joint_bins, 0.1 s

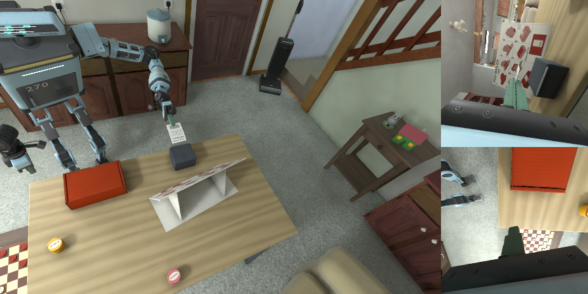R joints 123 45 -93 100 94 -90 -34, 523 -238 173, 0 0 -100, 100 -3 0, 0. L joints 63 71 -54 101 -70 -13 52, 628 385 167, 94 -32 -6, -5 3 -100, 0. Torso joints 403. Base. Camera 1316 -117 1075, -36 52 -78, 68 72 17

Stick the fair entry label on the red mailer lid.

128 128 128 128 128 128 128 1 139 130 115 135 145 121 113 0 128 128 128 128
